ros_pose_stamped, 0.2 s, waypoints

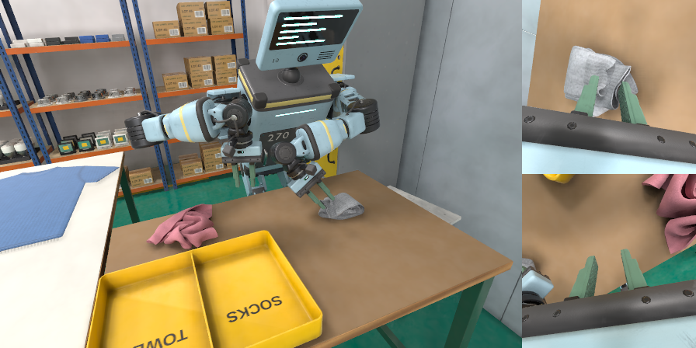R 414 -290 944, 0 1 -100, -42 -91 -1, 35. L 482 -50 851, 36 54 -76, 2 -82 -57, 30. Base. Camera 1155 -485 1333, -86 29 -43, 34 94 -6
right_pose: {position: {x: 0.4144, y: -0.2897, z: 0.9436}, orientation: {x: -0.976, y: 0.216, z: -0.001, w: 0.003}}
right_gripper: {position: 0.0347}
left_pose: {position: {x: 0.4816, y: -0.0502, z: 0.8514}, orientation: {x: -0.938, y: 0.043, z: -0.177, w: 0.295}}
left_gripper: {position: 0.0302}
base: {forward: 0.0000, left: 0.0000, turn_left: 0.000}

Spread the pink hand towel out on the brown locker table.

left_pose: {position: {x: 0.4826, y: -0.0552, z: 0.8531}, orientation: {x: -0.953, y: 0.029, z: -0.135, w: 0.269}}
base: {forward: -0.0001, left: 0.0000, turn_left: 0.000}
